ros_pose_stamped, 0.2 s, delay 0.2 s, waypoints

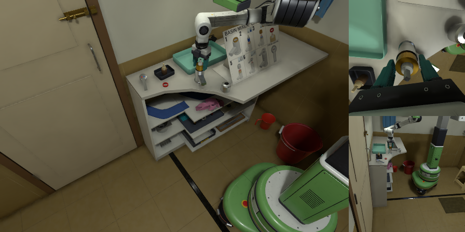R 701 33 905, 0 0 -100, -97 -23 0, 57. Base. Camera 6 673 1587, 54 -35 -77, -58 -81 -4
pose: {position: {x: 0.7010, y: 0.0335, z: 0.9047}, orientation: {x: -0.786, y: 0.619, z: 0.001, w: 0.001}}
gripper: {position: 0.0565}
base: {forward: 0.0000, left: 0.0000, turn_left: 0.000}

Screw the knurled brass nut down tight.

pose: {position: {x: 0.7007, y: 0.0339, z: 0.9047}, orientation: {x: -0.812, y: 0.583, z: 0.002, w: 0.003}}
base: {forward: -0.0001, left: 0.0000, turn_left: 0.000}
